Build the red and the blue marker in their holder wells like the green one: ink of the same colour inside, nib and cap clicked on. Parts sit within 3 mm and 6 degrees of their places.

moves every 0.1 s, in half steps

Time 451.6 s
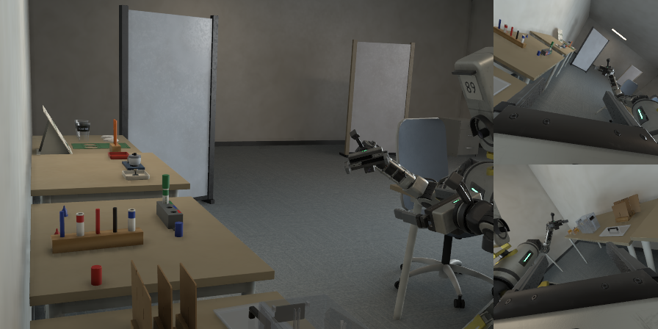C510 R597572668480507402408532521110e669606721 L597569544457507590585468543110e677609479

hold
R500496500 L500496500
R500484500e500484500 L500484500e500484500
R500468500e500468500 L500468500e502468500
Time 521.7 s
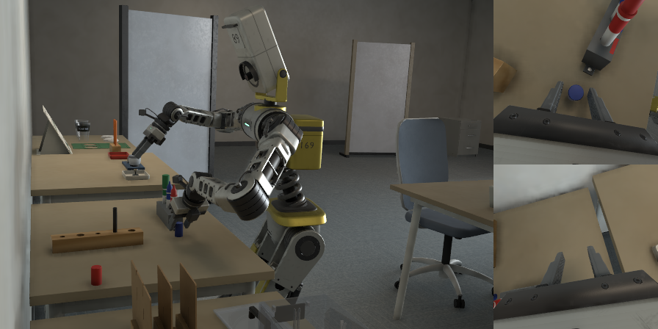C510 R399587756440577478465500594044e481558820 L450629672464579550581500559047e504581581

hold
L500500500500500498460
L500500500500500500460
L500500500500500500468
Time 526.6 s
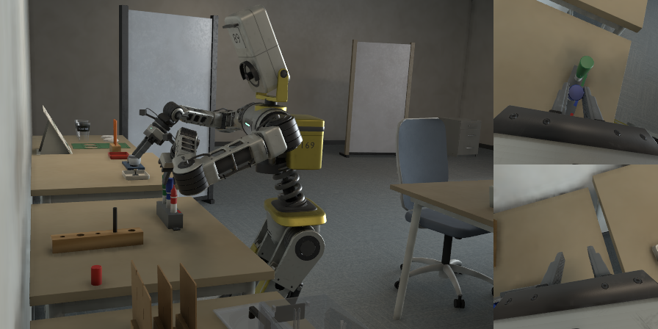C510 R399587756440577478465500594044e481558820 L437602713468579552586501551025e465575615

L500502500
L500502500500500500521
hold
hold
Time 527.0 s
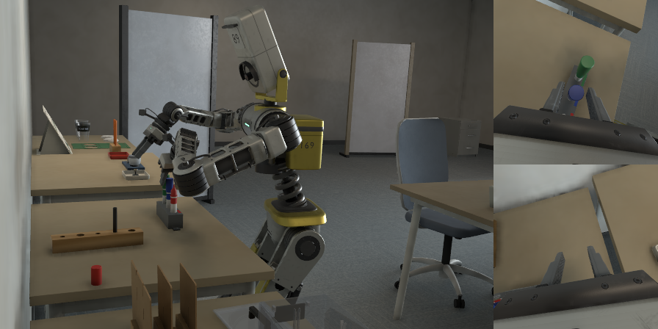C510 R399587756440577478465500594044e481558820 L437602713468579553586500551046e466576615

hold
L502494500
L500474500
L499450496
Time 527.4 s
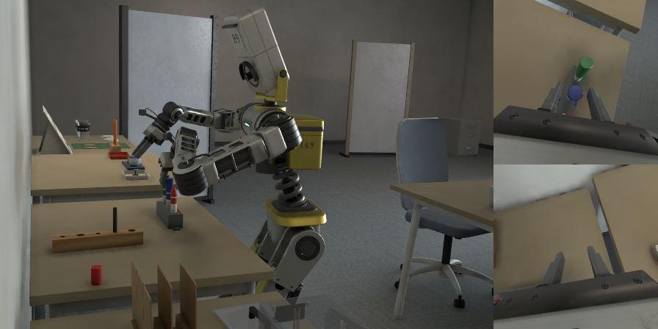C510 R399587756440577478465500594044e481558820 L437600713468579553586500551046e465575615

L496434481500496500500
L493432459500490500500
L488448431500484500500
L482472409500480500500
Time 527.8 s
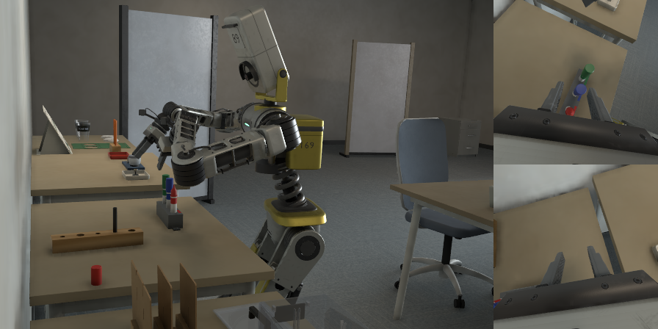C510 R399587756440577478465500594044e481558820 L435586705465579551582500557046e465568609

L481494399500476500500
L482510395500476500500
L480520393500476500500
L480526393500476500500
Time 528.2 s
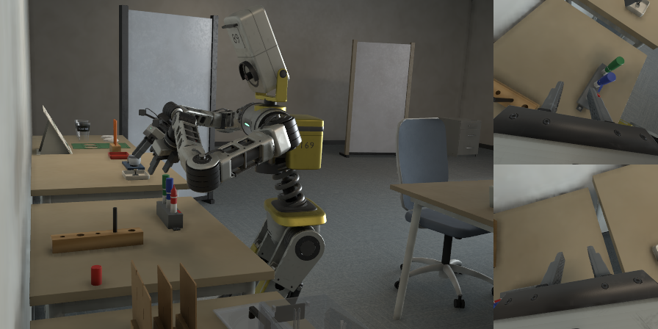C510 R399587756440577478465500594044e481558820 L431587682456578544570500571046e477568593

L482528395500476500500
L482528395500476500500e573494445
L482530395500476502500e573490452
L482530395500476502500e571490459
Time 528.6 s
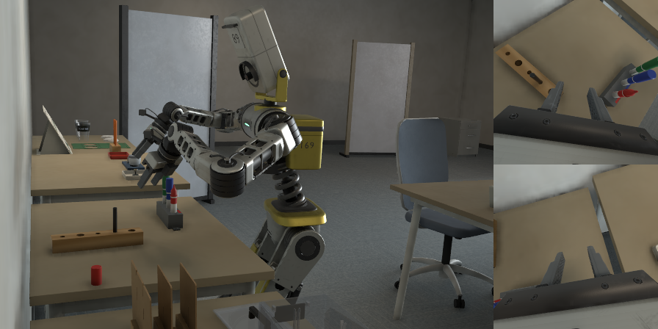C510 R399587756440577478465500594044e481558820 L427593658448578535556500583046e493567580

L482528395500476500500e568488465
L480528394500474500500
L480528394500474500500
L482528393500476502500
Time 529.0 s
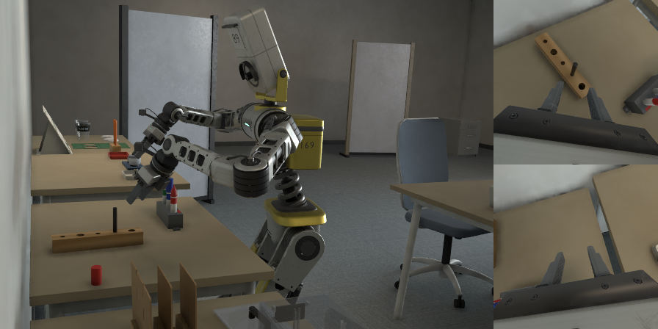C510 R399587756440577478465500594044e481558820 L422600635442578525540500592046e507565574

L484528393500476502500
L484528393500476500500
L482528393500476500500
L482528393500476502500
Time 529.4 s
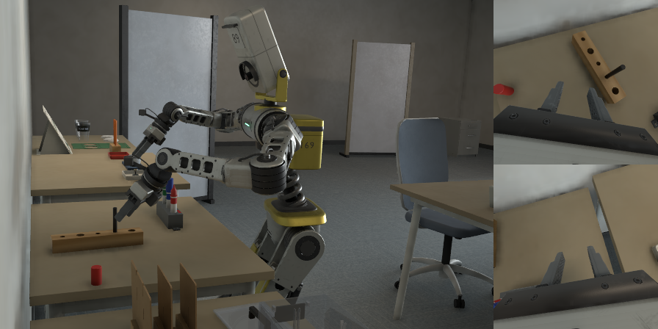C510 R399587756440577478465500594044e481558820 L418606612438577515523500597046e516562571

L484528393500476502500
L484526395500476500500
L484528393500476500500
L484528395500476502500
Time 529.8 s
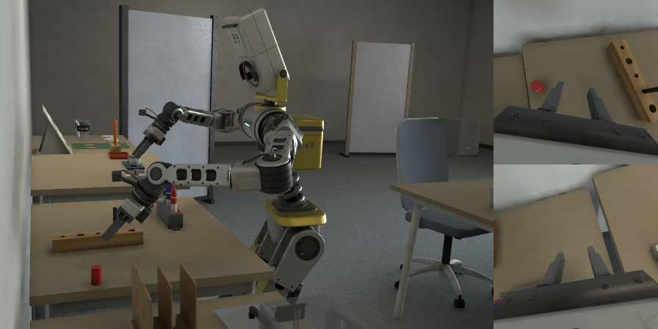C510 R399587756440577478465500594044e481558820 L414612588436577503505500600046e519562570

L486530404500478502500e494500501
L488534419500480500500
L492530449500488500500
L497526477500494500500
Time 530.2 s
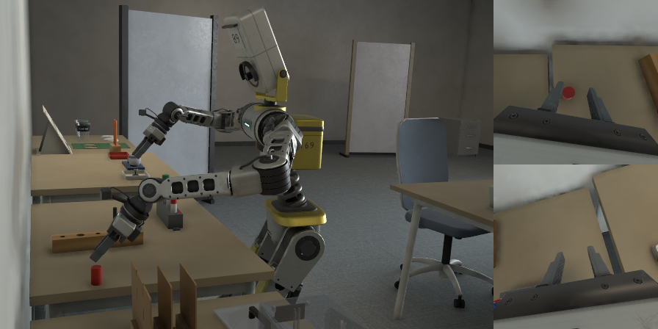C510 R399587756440577478465500594044e481558820 L412619571436577495491499600046e518563571

L499516494
L499508498
hold
hold
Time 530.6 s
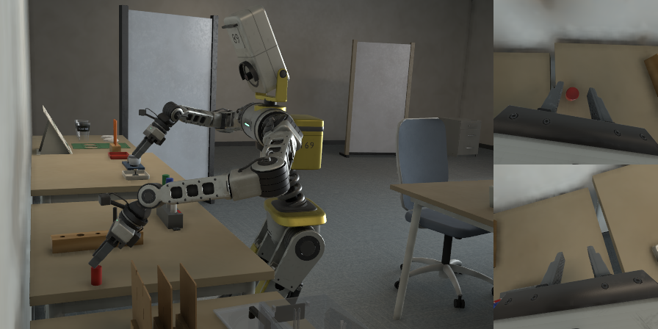C510 R399587756440577478465500594044e481558820 L411621570436577494490499600046e517564571

hold
L500518498
L499534494
L499536494498500500500
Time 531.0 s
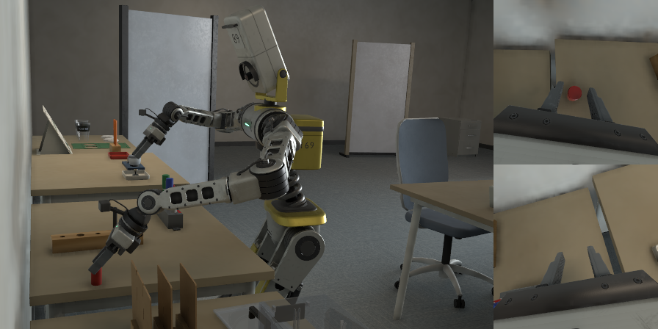C510 R399587756440577478465500594044e481558820 L411626569436577494490500599046e516565571

L500528498
L500516502
L500506500
hold
hold
